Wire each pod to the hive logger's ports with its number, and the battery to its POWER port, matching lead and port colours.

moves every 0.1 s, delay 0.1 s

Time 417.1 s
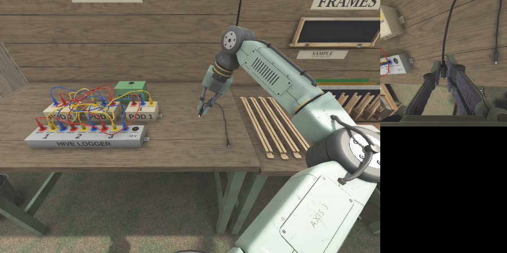C540 R511583385463592514589539477011e572559302 E500540

R474474499518504521500
R473478498518504522500
R472481498518504522500
R470484498519504521500
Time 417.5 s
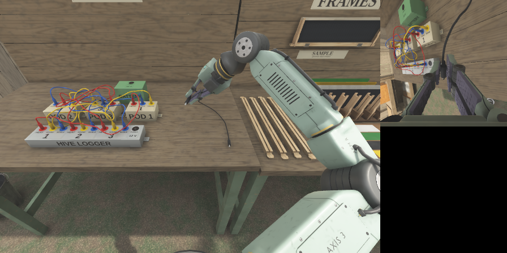C540 R500571385440570539572568487011e580571294 E500540

R470487497520502518500e504541489
R470490496523500515500e501541490
R471494495525499510500e498542492
R471497494526498506500e495538496
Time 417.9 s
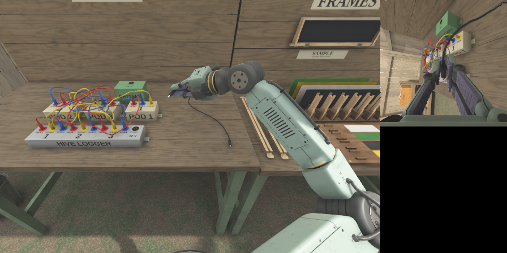C540 R488565383427538557551586508011e582589289 E500540

R470500493525496497500
R469503492523495489500
R470506492521495484500
R473511492521495483500
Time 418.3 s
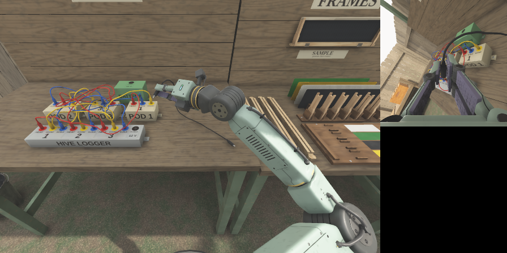C540 R475565381424517563551575541011e580599289 E500540

R476516493521495482500e497497506
R479520494521495483500e498500503
R481524494521495483500e498502502
R482528496521496483500
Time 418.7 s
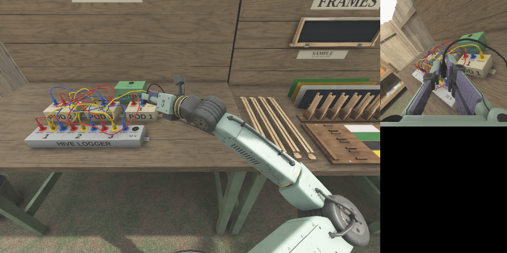C540 R464571377424517563563543564011e578599292 E500540

R481532500520496483500
R480536504518496484500
R478536509512497489500
R477531513
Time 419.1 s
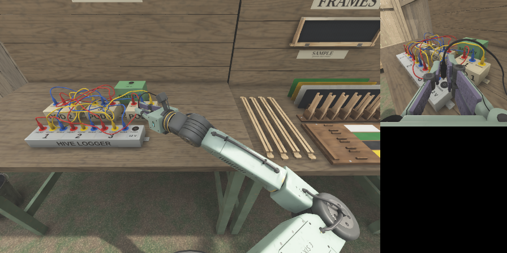C540 R456585377424517563565506576011e576602294 E500540

R478523516
R481514515
R489506509
hold
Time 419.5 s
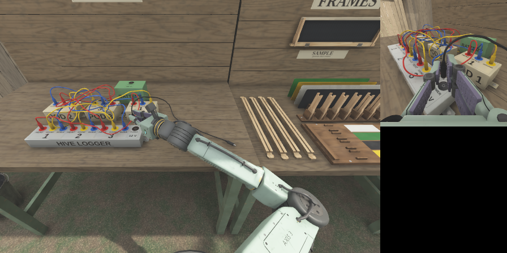C540 R447595383424517563564500577011e568610301 E500540

hold
hold
R500500500
hold
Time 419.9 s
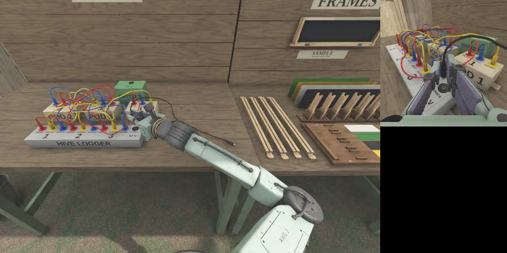C540 R446595384424517563564500577011e567610302 E500540

hold
R500507500501500500500
R500514500501500499500
R500516500e502502496
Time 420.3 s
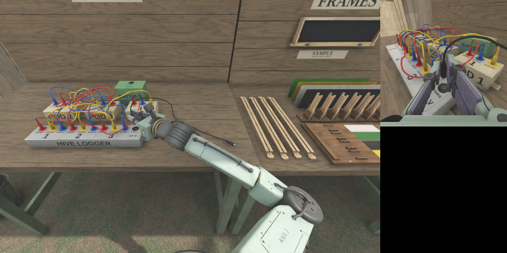C540 R446596384424517563564500577011e567611302 E500540

R500514500e503498497
R501511500e502500497
R500510500
R500506500
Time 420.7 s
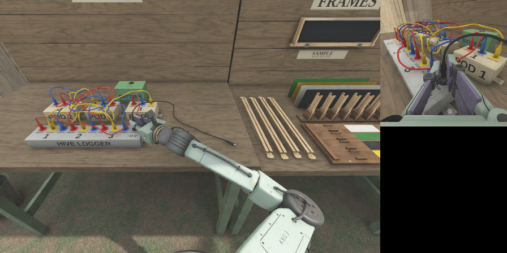C540 R446602384424517563564499577011e568612300 E500540

hold
hold
R499504501499500499500
R499507501498500498500
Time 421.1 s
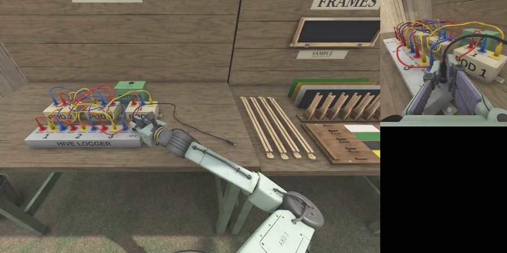C540 R446603384424516563564499577011e568613300 E500540

R499511501497500497500
R499515501497500496500
R499513501
hold
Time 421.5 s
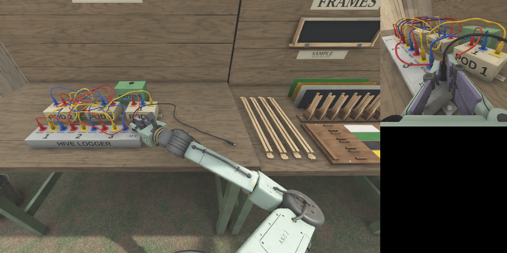C540 R446605384425518563564498577011e568612301 E500540

R500505500499500500500
R500499500500500502500
R500498500
hold
